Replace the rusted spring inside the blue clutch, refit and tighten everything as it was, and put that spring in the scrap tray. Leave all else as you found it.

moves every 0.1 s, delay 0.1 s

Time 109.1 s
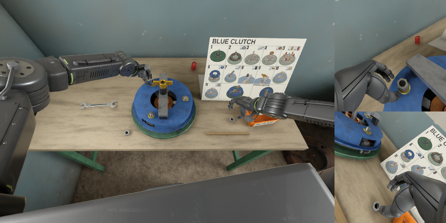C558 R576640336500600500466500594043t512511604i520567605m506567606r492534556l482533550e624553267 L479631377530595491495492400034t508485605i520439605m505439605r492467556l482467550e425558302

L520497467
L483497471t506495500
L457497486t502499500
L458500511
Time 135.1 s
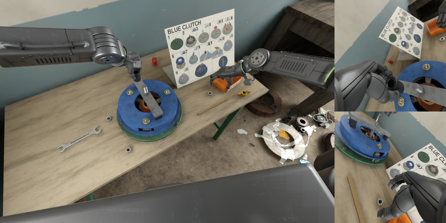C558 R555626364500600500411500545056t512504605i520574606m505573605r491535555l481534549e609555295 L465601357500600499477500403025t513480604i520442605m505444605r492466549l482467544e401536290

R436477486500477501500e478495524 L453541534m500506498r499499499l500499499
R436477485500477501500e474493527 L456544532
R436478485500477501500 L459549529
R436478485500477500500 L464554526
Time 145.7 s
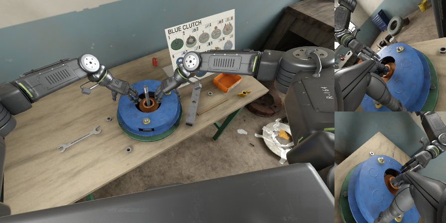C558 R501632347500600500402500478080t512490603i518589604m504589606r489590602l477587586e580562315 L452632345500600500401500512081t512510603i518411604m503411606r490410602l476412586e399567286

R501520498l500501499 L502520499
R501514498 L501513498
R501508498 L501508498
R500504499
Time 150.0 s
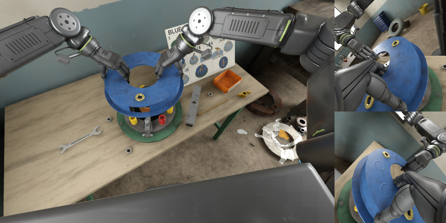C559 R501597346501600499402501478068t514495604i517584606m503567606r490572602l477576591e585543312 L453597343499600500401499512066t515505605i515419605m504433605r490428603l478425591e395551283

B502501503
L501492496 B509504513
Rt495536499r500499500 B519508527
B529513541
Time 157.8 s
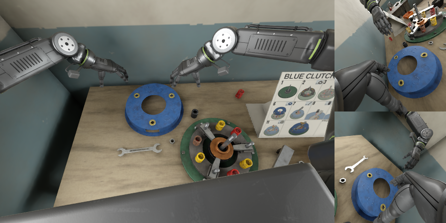C558 R516604344500600500400500502080t513489603i517586605m503590606r490590602l477588586e599545304 L445610353500600500405500468081t513511603i518411604m503410605r489410602l477412586e391556281

B495498493
B486494480
R501499497500500500500 B474490464
B463487450
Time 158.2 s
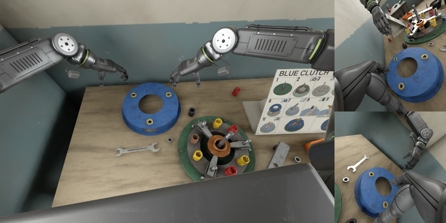C559 R517604343500600500400500502080t513489603i517586605m503590606r490590602l477588586e601545302 L445610352500600500405500468081t513511603i518411604m503410605r489410602l477412586e393556279

B455484439
B449482431
B446481427
B446481426
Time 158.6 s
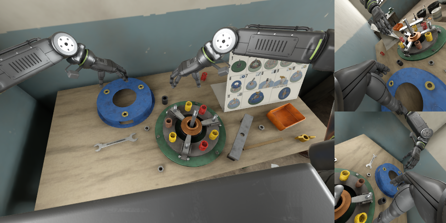C559 R516604344500600500400500502080t513489603i517586605m503590606r490590602l477588586e599545304 L444609352500600500405500468081t513511603i518411604m503410605r489410602l477412586e390556280

B448482429
B453484436
B461486446
B471489459
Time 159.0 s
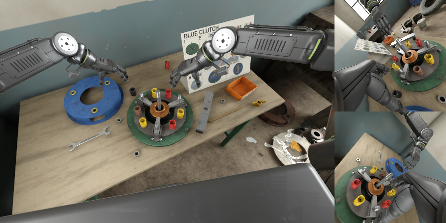C558 R516604345500600500400500501080t513489603i517586605m503590606r490590602l477588586e598545306 L444609353500600500405500468081t513511603i518411604m503410605r489410602l477412586e390556282

Rt500501500 B482493474
B492497490
hold
hold
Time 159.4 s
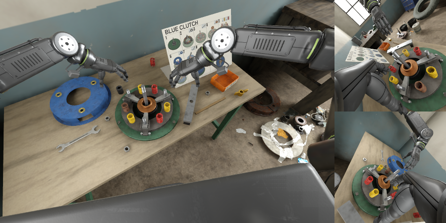C558 R516604345500600500400500502080t513490603i517586605m503590606r490590602l477588586e598545305 L444610354500600500405500468081t513511603i518411604m503410605r489410602l477412586e391556282

L500499498
hold
hold
hold
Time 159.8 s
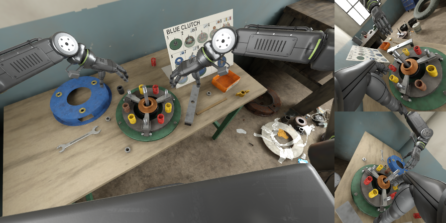C558 R516604344500600500400500502080t513490603i517587605m503590606r490590602l477588586e599545305 L445609353500600500405500468081t513511603i518411604m503410605r489410602l477412586e391556281

hold
hold
R506497505500508500500 L510496493500502500500
R513494511500516500500 L521491486500503500500
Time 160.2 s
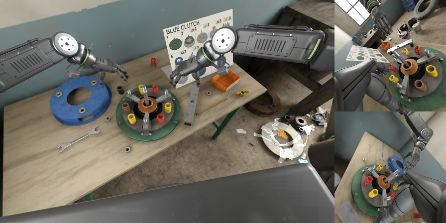C559 R517604344500600500400500503080t513490603i517587605m503590606r490590602l477588586e600545304 L445610352500600500405500468081t513511603i518411604m503410605r489410602l477412586e391556281

R518491516500523500500 L534486478500505500500
R520491518500525500500 L543484474500506500500
R519491518501525500500 L550486470500508500500
R519491519501525500500 L553489468500509500500e510491511
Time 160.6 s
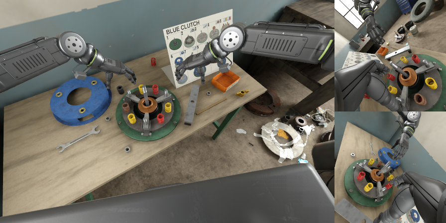C558 R523601351500600500405500531080t513490603i517587605m503590606r490590602l477588586e603543301 L458605345499600500403500474081t513511603i518411604m503410605r489410602l477412586e392554282

R518492519501525500500e505490494 L555493466500509499500
R519491519500525500500 L555495466500509499500
R519491518500524500500 L556497466499509499500
R518491518500524500500 L556497466499509500500
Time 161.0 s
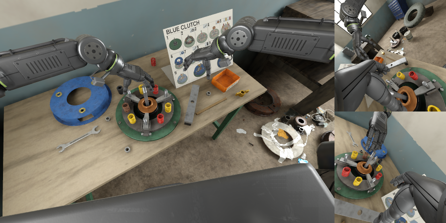C558 R529598358500600500418500557080t513490603i517587605m503590606r490590602l477588586e605540299 L477603334500600500401500485081t513511603i518411604m503410605r489410602l477412586e396551287

R518491518500525499500 L555498466500508500500
R518491519501525499500 L554497467500508499500
R518491518501525500500 L549498469500508499500
R518491518501525500500 L544497472500507499500
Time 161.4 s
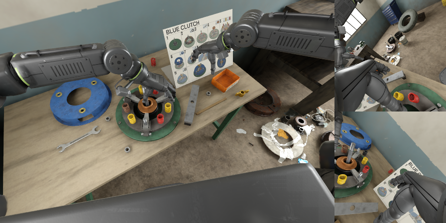C558 R535596364500600500438500578080t513490603i517587605m503590606r490590602l477588586e606538298 L496603323500600500400500494081t513511603i518411604m503410605r489410602l477412586e405550293

R518491518500525500500e497494502 L535498477500506499500
R518491518500525500500e494491504 L527498482500504499500
R518491518500525499500e494494505 L515499489e512497507
R517491518501524499500e493495506 L506499494500501500500
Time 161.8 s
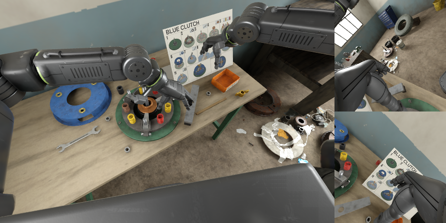C558 R542593371500600500463500593080t513490603i517587605m503590606r490590602l477588586e605536298 L506602317500600500400500500081t513511603i518411604m503410605r489410602l477412586e412550297

R518491518501525499500e492495507 L501499498
R518491518501525500500
R518491518500525500500
R518491518500524500500
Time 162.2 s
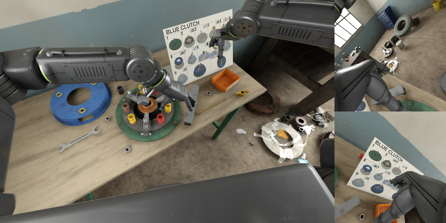C558 R548590378500600500492500600080t513490603i517587605m503590606r490590602l477588586e603535300 L507602317500600500400500500081t513511603i518411604m503410605r489410602l477412586e413549298

R518491519500524499500
R518491518500525499500
R517491518500525499500
R517491518501525499500
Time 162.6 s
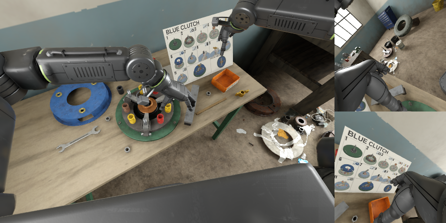C558 R555588384500600499521501598080t513490603i517587605m503590606r490590602l477588586e599533303 L507602317500600500400500500081t513511603i518411604m503410605r489410602l477412586e413549298

R517491518501525499500e481494513
R517491518501525500500e479494514
R517490517501524500500
R516491516500522500500
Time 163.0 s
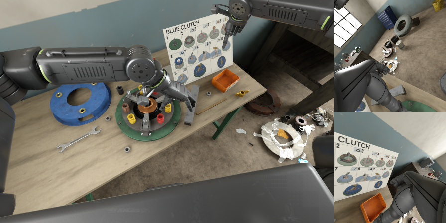C558 R561585391500600500548500588080t513490603i517587605m503590606r490590602l477588586e593531307 L507602317500600500400500500081t513511603i518411604m503410605r489410602l477412586e413549298

R511493510500515499500
hold
hold
hold
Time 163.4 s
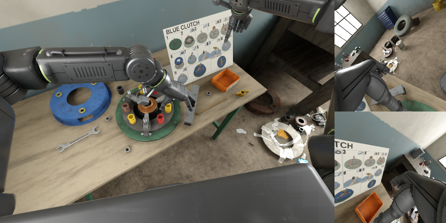C559 R564583394500600499559500580080t513490603i517587605m503590606r490590602l477588586e589531309 L507602317500600500400500500081t513511603i518411604m503410605r489410602l477412586e413549298

hold
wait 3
R498499499 L498500499
hold
hold
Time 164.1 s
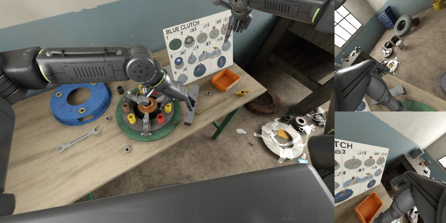C558 R564583394500600500559500581080t513490603i517587605m503590606r490590602l477588586e589531309 L506602317500600500400500500081t513511603i518411604m503410605r489410602l477412586e413549298

R499499499
hold
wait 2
B505501506
B514504520
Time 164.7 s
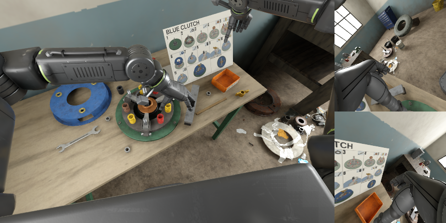C558 R564583394500600500559500581080t513490603i517587605m503590606r490590602l477588586e588531310 L506602317500600500400500500081t513511603i518411604m503410605r489410602l477412586e412549298

R498500500 B525507536
B535511551
B542513561
B546515566
